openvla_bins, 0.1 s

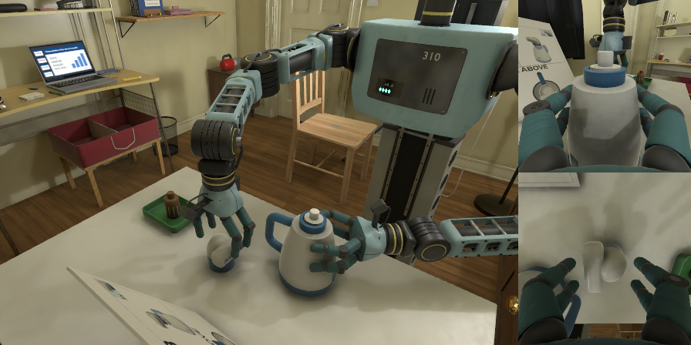R -75 133 630, -1 85 52, -81 -31 50, 78, tips 18 -47 131, 19 47 131, -19 47 131, -19 -47 131. L 106 129 598, -100 -1 0, 0 -52 86, 69, tips 18 42 131, 19 -43 131, -19 -56 131, -19 56 131. Base. Camera 522, 1 -85 -52

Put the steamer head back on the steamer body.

128 133 131 128 128 128 160 128 131 128 128 126 128 128 126 128 128 131 128 128 128 128 128 128 128 124 128 128 128 128 128 128 128 127 128 128 128 128 128 128 128
